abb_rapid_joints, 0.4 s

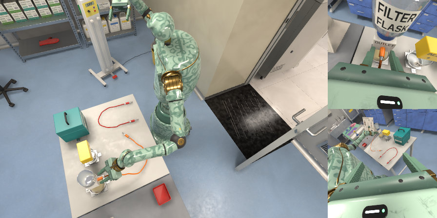R joints 69 75 -11 115 -72 97 -38, 355 -257 516, 23 86 -45, 92 -34 -18, 110. L joints -3 55 20 91 -147 49 -1, 507 631 129, 78 26 -57, 31 -95 0, 40. Torso joints 324. Base. Camera 232 877 1162, -10 -53 -84, -99 13 4
T_ROB_R: MoveAbsJ [69.3,75.2,-11.3,114.9,-72.1,97.1,-38.3], vmax, fine, tool0;
T_ROB_R: g_MoveTo 110.0;
T_ROB_L: MoveAbsJ [-2.6,55.1,19.6,91.2,-147.0,48.7,-1.2], vmax, fine, tool0;
T_ROB_L: g_MoveTo 40.2;
Set_torso [323.9];
Set_base [0.0,0.0,0.0];

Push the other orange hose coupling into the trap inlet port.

T_ROB_R: MoveAbsJ [69.3,75.2,-11.3,114.9,-72.1,97.2,-38.3], vmax, fine, tool0;
T_ROB_L: MoveAbsJ [-19.5,56.7,34.0,105.3,-138.2,54.6,-7.0], vmax, fine, tool0;
Set_base [0.3,0.1,0.0];
